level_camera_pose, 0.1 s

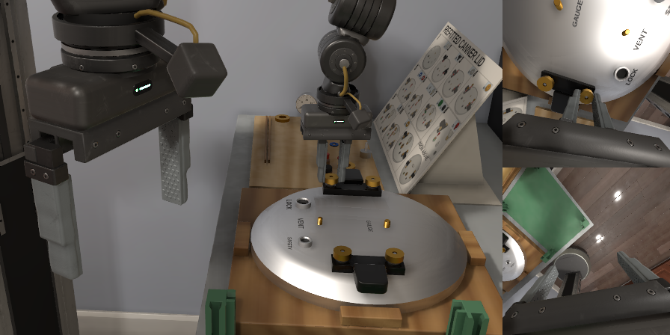R -89 232 394, 0 100 0, -50 0 -86, 110. L 146 461 946, 0 100 0, -100 0 -5, 23. Base. Camera 567, 1 43 90, 100 -2 0
R478558348500600500450500414110 L537615487500600500400500495023 B500500500

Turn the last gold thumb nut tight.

L537615486500600500411500545015
